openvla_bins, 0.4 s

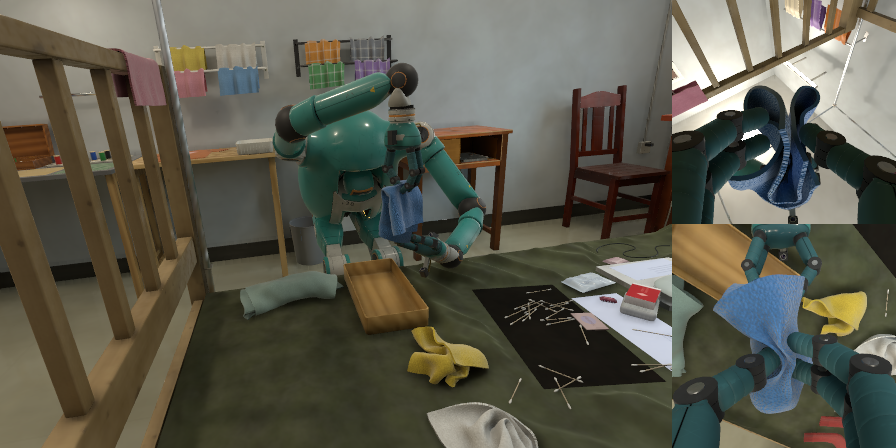R 157 -90 896, 6 95 31, 71 17 -68, 3, tips 0 -10 145, 12 10 146, -12 10 146. L 184 34 959, -66 -27 -71, 71 9 -70, 22, tips 0 21 145, 12 -20 146, -12 -18 146. Base. Camera 597, -6 -94 -32

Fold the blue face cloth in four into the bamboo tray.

128 128 128 128 128 128 0 128 128 128 128 128 128 128 128 128 128 128 128 128 128 128 20 128 123 128 128 133 128 128 132 128 128 128 128
